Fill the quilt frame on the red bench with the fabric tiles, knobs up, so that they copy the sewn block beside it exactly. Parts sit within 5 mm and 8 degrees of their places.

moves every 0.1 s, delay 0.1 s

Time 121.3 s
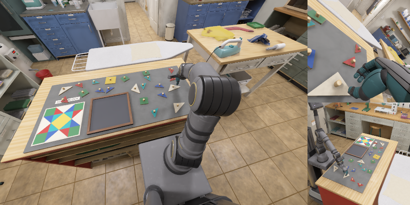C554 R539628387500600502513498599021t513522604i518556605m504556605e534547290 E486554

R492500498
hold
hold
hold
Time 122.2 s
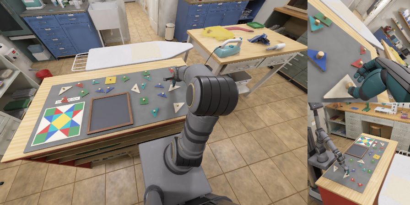C554 R535632386500600502513498599021t513522604i518556605m504556605e533547290 E486554

R500511500
R500506501m500499500
Rt500501500i500499500
hold
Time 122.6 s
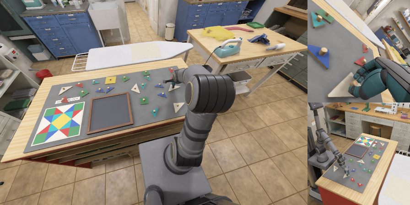C554 R535635386500600502513498599018t513524604i518554605m504554605e533547292 E486554

Rt500502500i500497500m500497500
Rt500504500i500495500m500495500
Ri500495500m500495500
Rt500504500i500494500m500494500
Rt500504500i500494500m500494500
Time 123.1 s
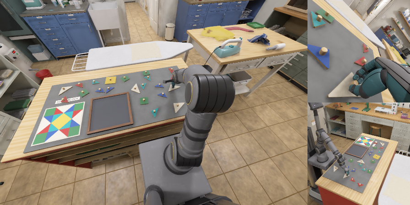C554 R535635386500600502513498599010t513527604i518550606m504550606e532547292 E486554

Rt499500500i500498500m500498500
R501499500t500502499i500498499m500500499
R501491500t500502499
R500482499i500499499
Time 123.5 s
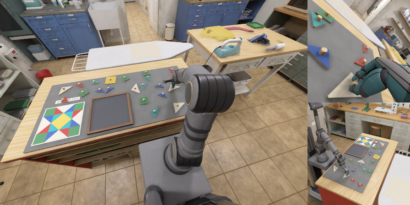C554 R535635386500600502513498599008t513527605i518547606m503547606e532547292 E486554

R495474497500498500500
R489472494500495500500
R479478489500490500500
R469485483500485500500
